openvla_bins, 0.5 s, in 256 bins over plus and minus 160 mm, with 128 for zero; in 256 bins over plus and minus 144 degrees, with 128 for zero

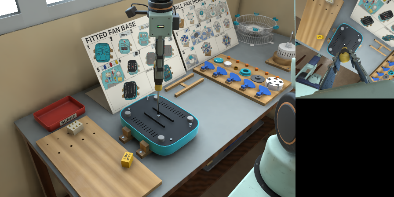R 35 -90 858, 1 80 60, 1 -60 80, 31. Base. Camera 1469, -1 -81 -59

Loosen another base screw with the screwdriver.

128 129 127 129 172 161 40 128 128 128
